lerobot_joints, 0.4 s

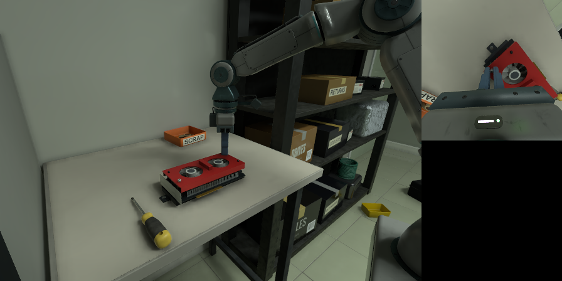R joints 14 27 26 92 -13 65 -20, 577 47 69, -2 0 -100, -58 82 1, 7. Torso joints 341. Base. Camera 228 559 332, 58 -74 -35, -78 -62 0
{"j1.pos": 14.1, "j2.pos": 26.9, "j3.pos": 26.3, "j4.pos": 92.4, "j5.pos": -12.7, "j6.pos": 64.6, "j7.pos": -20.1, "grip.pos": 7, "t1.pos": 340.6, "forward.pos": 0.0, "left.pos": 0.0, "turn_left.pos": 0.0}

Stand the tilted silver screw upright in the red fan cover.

{"j1.pos": 16.0, "j2.pos": 24.6, "j3.pos": 26.9, "j4.pos": 96.2, "j5.pos": -11.3, "j6.pos": 58.7, "j7.pos": -21.0, "grip.pos": 5, "t1.pos": 340.6, "forward.pos": 0.1, "left.pos": 0.0, "turn_left.pos": 0.0}
